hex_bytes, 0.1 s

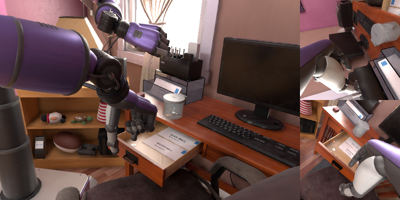R -69 449 668, -4 100 -2, 55 4 83, 51, tips 27 27 218, 27 132 218, 11 76 130, -17 70 116, -37 68 104. L 80 239 1184, 61 50 62, -73 4 69, 6, tips 29 -59 196, 31 -106 198, 10 -76 130, -17 -70 116, -37 -69 104. Camera 622, 2 39 92, 100 -4 0

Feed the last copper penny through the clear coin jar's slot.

8898FF8557F2821831C6480082B7A780E7C178A80080080080080080080080080079485B7F17C37FB7F5F798008008008008008007EA7F8806800800800800800800
